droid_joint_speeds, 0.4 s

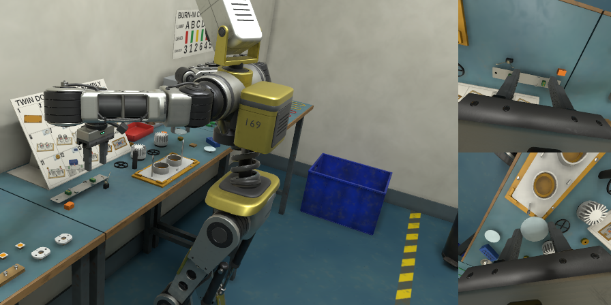R joints 65 67 -75 129 -103 90 -79, 332 -245 126, 1 0 -100, 64 77 0, 50. L joints 91 50 -104 118 -96 78 -113, 380 186 122, 1 0 -100, 2 100 0, 54. Torso joints 439. Base. Camera -421 1150 713, 33 -86 -38, -90 -41 13

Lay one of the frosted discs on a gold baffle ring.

[0.02, -0.92, -0.10, 0.01, -0.16, 0.30, 0.85, 0.64, 0.00, 0.00, 0.00, 0.00, 0.00, 0.00, 0.00, 0.51, 0.000, 0.000, 0.000, 0.000]
